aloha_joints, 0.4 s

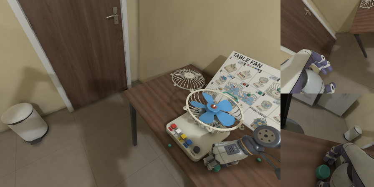R joints 60 69 -89 106 111 -55 -82, 390 -263 28, 0 -1 -100, -21 98 -1, 49, tips 15 15 124, 24 79 125, 6 79 125, -10 40 66, -21 39 59. L joints 90 119 -46 127 110 -87 15, 280 450 426, 0 -1 -100, -100 0 0, 26, tips 15 -26 124, 24 -67 126, 6 -67 125, -10 -40 66, -22 -39 59. Torso joints 682. Base. Head 10 44. Camera 131 14 638, 71 13 -69, 17 -98 0
[1.566, 2.071, -0.808, 2.222, 1.915, -1.522, 0.259, 0.28, 0.015, -0.026, 0.124, 0.024, -0.067, 0.126, 0.006, -0.067, 0.125, -0.010, -0.040, 0.066, -0.022, -0.039, 0.059, 1.050, 1.206, -1.558, 1.846, 1.942, -0.964, -1.426, 0.51, 0.015, 0.015, 0.124, 0.024, 0.079, 0.125, 0.006, 0.079, 0.125, -0.010, 0.040, 0.066, -0.021, 0.039, 0.059, 0.682, 0.000, 0.000, 0.000, 0.175, 0.764]

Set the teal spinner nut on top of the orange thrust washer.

[1.566, 2.071, -0.808, 2.222, 1.915, -1.522, 0.259, 0.28, 0.015, -0.026, 0.124, 0.024, -0.067, 0.126, 0.006, -0.068, 0.125, -0.010, -0.040, 0.066, -0.021, -0.039, 0.059, 1.037, 1.199, -1.560, 1.835, 1.938, -0.952, -1.435, 0.48, 0.015, 0.018, 0.124, 0.024, 0.076, 0.125, 0.006, 0.076, 0.125, -0.010, 0.040, 0.066, -0.021, 0.038, 0.059, 0.682, 0.000, 0.000, 0.000, 0.175, 0.764]
